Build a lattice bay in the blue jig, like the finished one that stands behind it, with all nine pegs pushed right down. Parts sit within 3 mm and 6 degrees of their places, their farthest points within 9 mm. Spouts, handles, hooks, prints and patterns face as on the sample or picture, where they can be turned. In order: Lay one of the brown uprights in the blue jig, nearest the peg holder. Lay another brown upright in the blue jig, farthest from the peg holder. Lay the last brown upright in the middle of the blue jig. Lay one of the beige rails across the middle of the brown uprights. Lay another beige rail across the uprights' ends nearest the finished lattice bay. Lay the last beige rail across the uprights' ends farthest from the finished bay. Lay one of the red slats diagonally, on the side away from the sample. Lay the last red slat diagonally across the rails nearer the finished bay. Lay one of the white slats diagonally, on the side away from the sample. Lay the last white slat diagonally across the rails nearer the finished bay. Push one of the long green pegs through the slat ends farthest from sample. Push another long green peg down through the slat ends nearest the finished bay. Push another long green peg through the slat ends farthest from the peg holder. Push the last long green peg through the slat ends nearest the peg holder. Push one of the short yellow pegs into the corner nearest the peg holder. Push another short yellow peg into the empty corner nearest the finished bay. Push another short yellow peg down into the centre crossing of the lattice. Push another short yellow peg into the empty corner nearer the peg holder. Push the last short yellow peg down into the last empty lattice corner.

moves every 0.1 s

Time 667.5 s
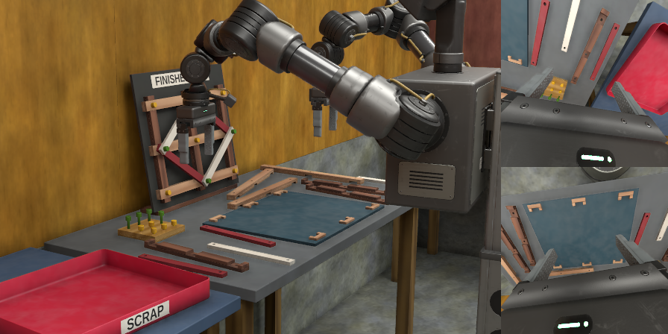C513 R552599793500600500457500410110e605520823 L467602716500600500457500410110e499523662

hold
R500498500 L500498500
R500494500e500495500 L500494500e500495500
R500489500e500489500 L500489500e500489500
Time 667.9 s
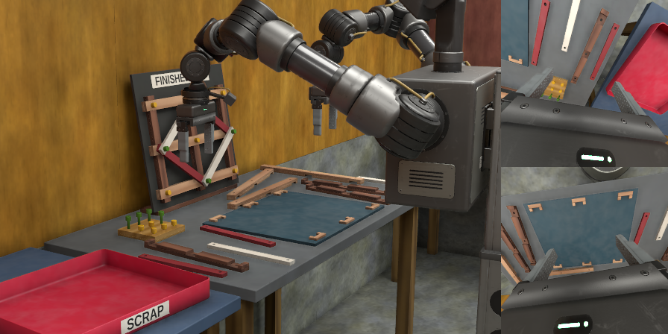C513 R552598794500600500457500410110e606519822 L467600716500600500457500410110e500522662

R501483500e500483500 L500483500e499483500
R501479499e500479500 L501479499e500479500
R500474499e501476499 L501474499e501476500
R500473500e501476499 L500473500e502476500
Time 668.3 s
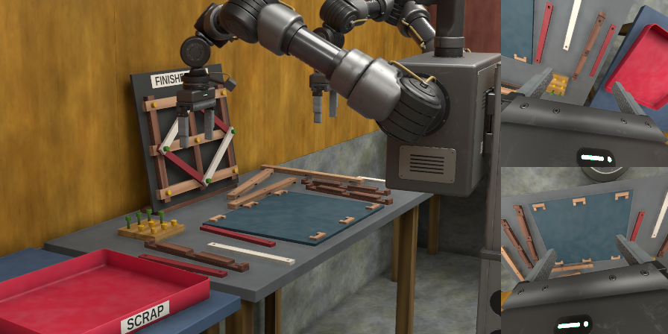C513 R552588793500600500457500410110e606511822 L468591716500600500457500410110e500514662

R500475500e501477500 L500475500e501477501
R500479500e500479500 L500479500e500478500
R500480500e500479500 L500479500e500479500
R500480500e500479500 L499480500e500479500
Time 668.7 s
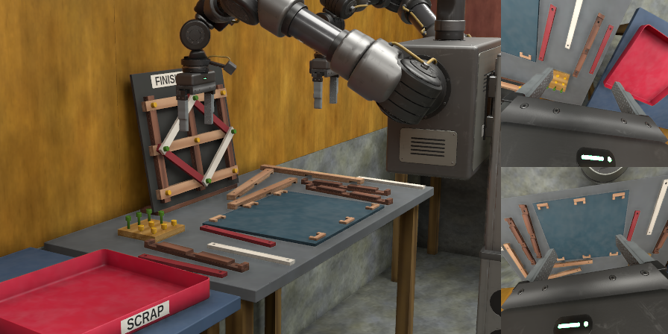C513 R552579794500600500457500410110e606502822 L467581716500600500457500410110e500504662

R500479500e500479500 L500479500e500479500
R500479500e500480500 L500479499e500479500
R500480500e500480500 L500480500e499480500
R500479499e500479500 L500479500e499479500
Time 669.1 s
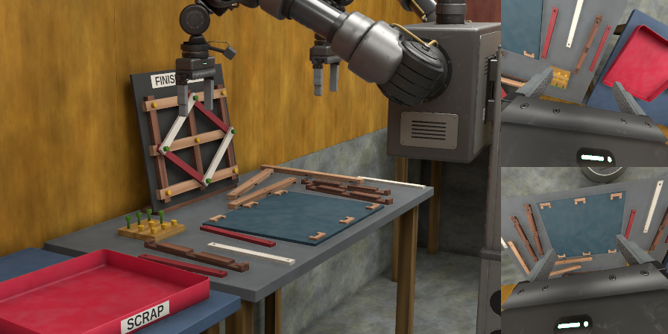C513 R552570794500600500457500410110e606493822 L467573716500600500457500410110e500496662

R500479499e500478500 L500479500e500478500
R500478500e500479500 L500478499e500478500
R501478500e500479500 L500478499e500479500
R501480500e500480500 L500480500e499480500
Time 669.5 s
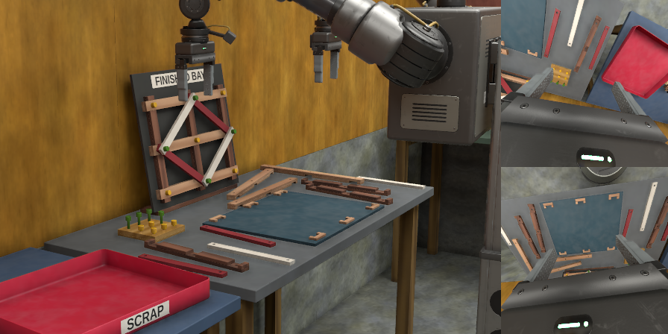C513 R552561793500600500457500410110e606484822 L467564716500600500457500410110e500487662

R500480500e500479500 L500480500e500479500
R500479500e500479500 L500479500e500479500
R500479500e500479500 L500479500e500479500
R500479500e500479500 L500479500e499479500
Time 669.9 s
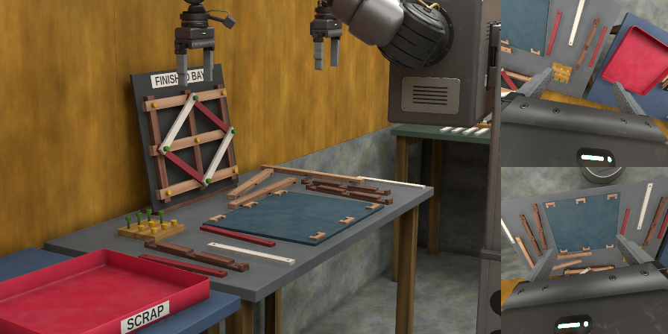C513 R552553794500600500457500410110e606475822 L467555716500600500457500410110e500478662

R500482500e499480501 L501482500e498480499
R500487499e498484501 L501487500e498484499
R500493499e499491501 L500493500e499491500
R500498500
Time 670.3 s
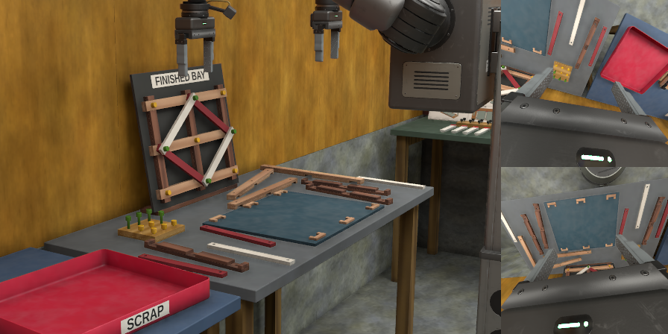C513 R552548793500600500457500410110e605469823 L467551716500600500457500410110e499471662

hold
hold
hold
hold
B500500498
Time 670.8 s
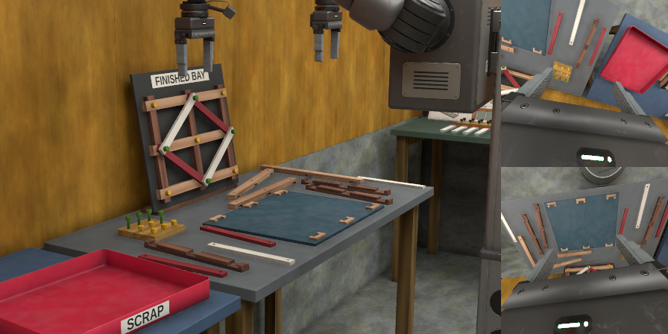C513 R552548794500600500457500410110e605469823 L467551716500600500457500410110e500471662

B500500492
L500500500 B500500482
B500500472
R502500502 B500500463
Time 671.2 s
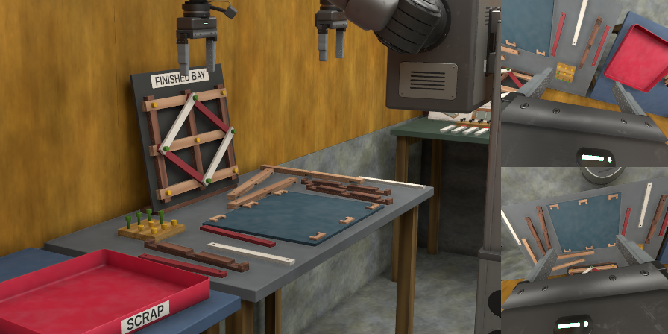C513 R557548796500600500453500412110e612469823 L469551722500600500453500412110e499471667

L502499502 B500500455
L502499502 B500500447
R502499500 B500500440
B500500433
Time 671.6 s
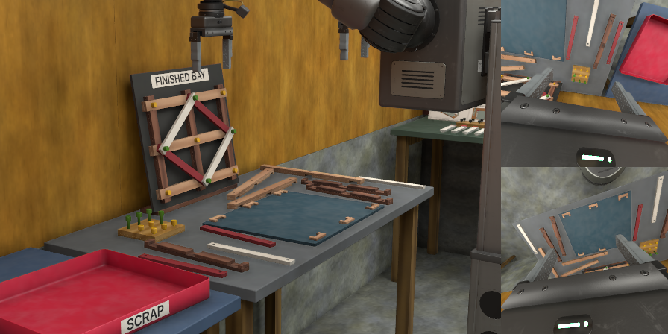C513 R575548804500600500440500420110e633469823 L477551745500600500440500420110e499471685

B500500427
B500500423
B500500419
B500500416
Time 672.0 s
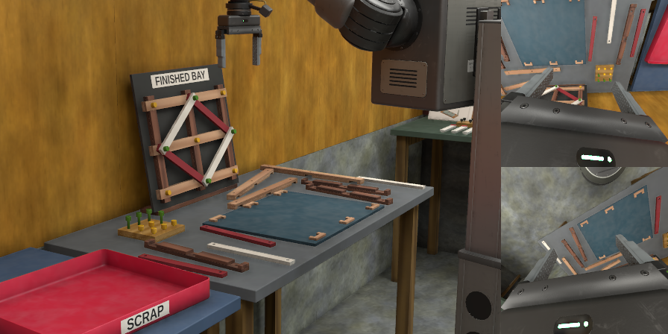C513 R604548811500600500424500435110e665469816 L495551774500600500424500435110e503471712

L501499500 B500500416
B500500415
B500500415
L500500499 B500500415
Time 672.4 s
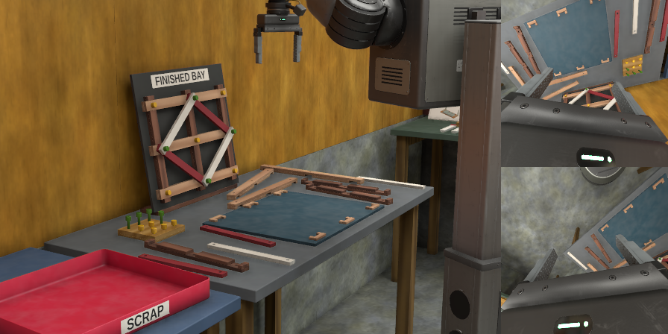C513 R637548811500600500410500455110e697469801 L523551802500600500410500455110e515471740

R501500499 B500500420
B500500422
B500500428
B500500434
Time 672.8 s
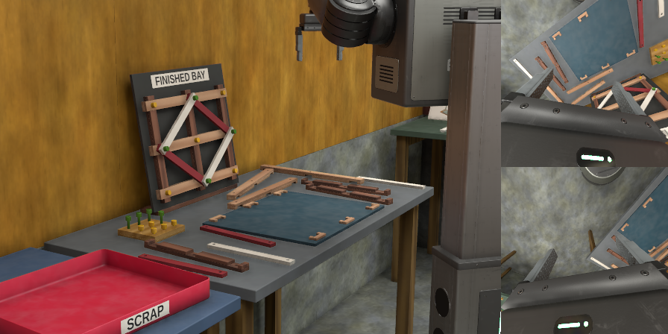C513 R667548803500600500403500477110e723469780 L553551820500600500403500477110e531472761

R499499500 B500500441
B500500448
L498500499 B500500456
R498500500 B500500464
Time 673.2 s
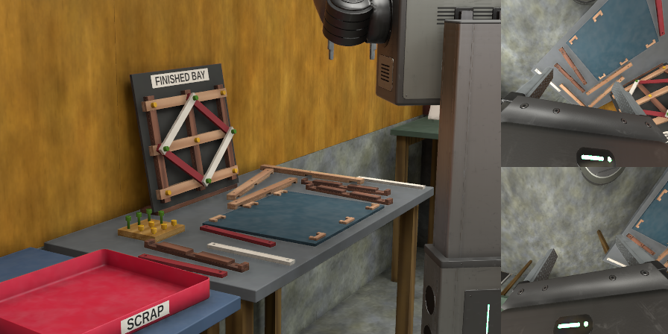C513 R685548795500600500400500492110e737469763 L576551829500600500400500492110e545472774

L498500500 B500500474
B500500483
R498499500 L497500500
B504500499
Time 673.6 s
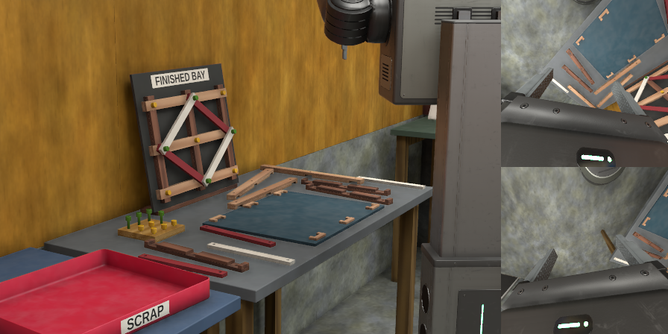C513 R691548791500600500400500498110e741469757 L584551831500600500400500498110e550472778

B511500501
B519500500
B528500500
R501502505 B536500500
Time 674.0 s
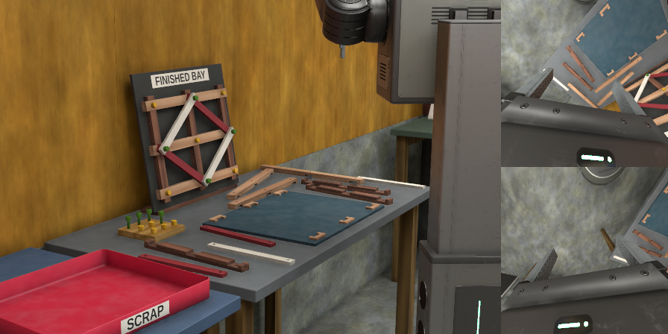C513 R691548797500600500400500497110e741469764 L583550837500600500400500498110e550471785

B544500500
B550500500
B556500500
B561500500
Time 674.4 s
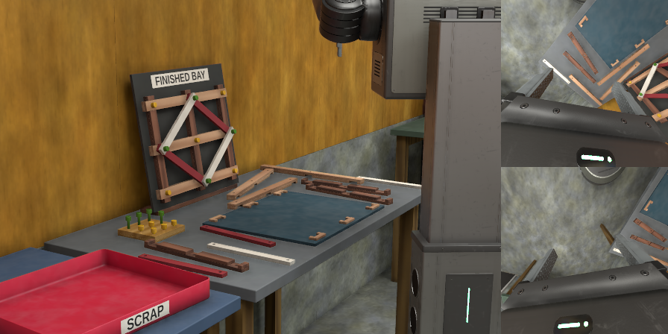C513 R690548818500600500400500497110e740469784 L583550858500600500400500498110e549471805

B564500500
B568500500
B570500500
B570500500
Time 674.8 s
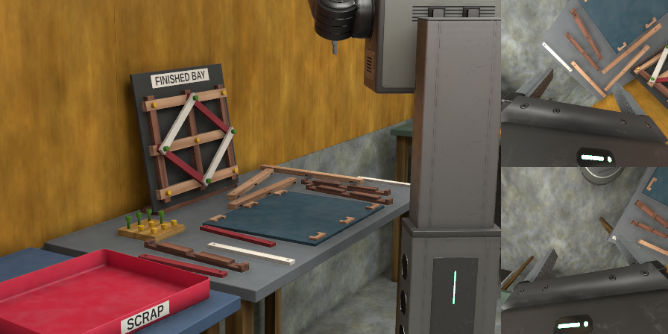C513 R690548846500600500400500497110e740469812 L582550886500600500400500498110e548471833

B568500500
B566500500
B564500500
B560500500
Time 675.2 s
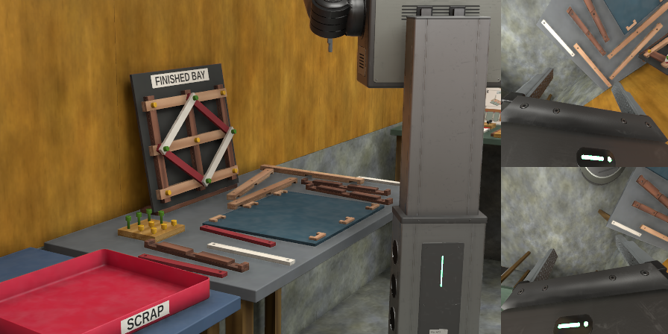C513 R689548874500600500400500497110e739469840 L581551914500600500400500498110e548471861

B555500500
B549500500
B542500500
B536500500
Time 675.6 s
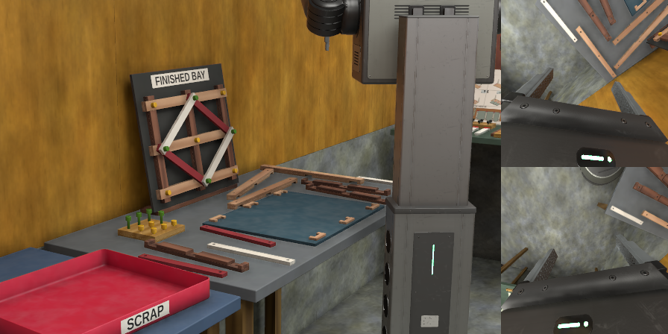C513 R688548896500600500400500497110e739469861 L581551936500600500400500498110e547471882

B527500500
B519500500
B510500500
B503500502
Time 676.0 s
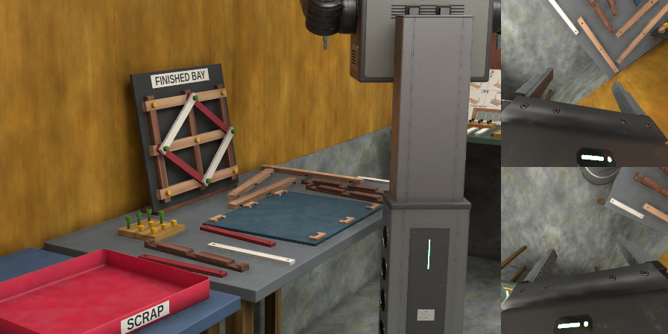C513 R688548904500600500400500497110e738469869 L580551944500600500400500498110e547471891

B500500507
B500500516
B500500526
R497500502 L497501501 B500500536
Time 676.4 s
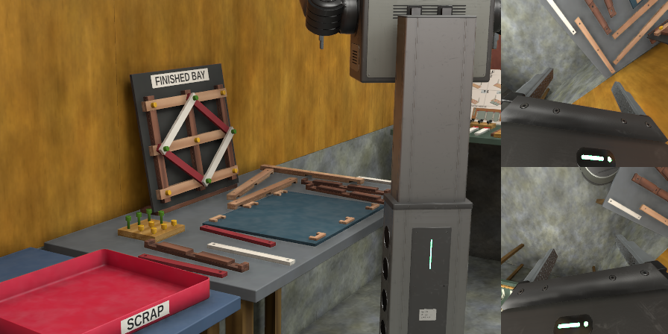C513 R684548906500600500400500493110e735469874 L575550942500600500400500494110e543471888

B500500544
R497500501 B500500551
B500500557
B500500564
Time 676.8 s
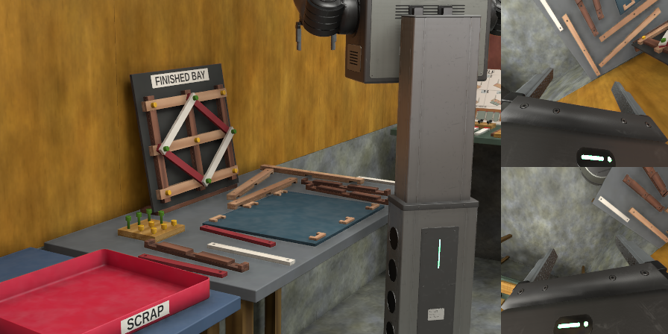C513 R666548915500600500402500479110e722469890 L553551935500600500402500479110e530471876

L500499499 B500500570
R499500500 L499500500 B500500575
B500500579
L498500499 B500500582
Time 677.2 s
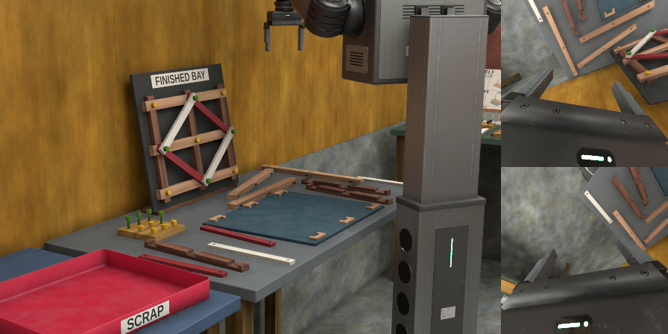C513 R639548923500600500409500459110e698469910 L524551918500600500409500459110e514471856

B500500585
B500500585
B500500586
B500500586
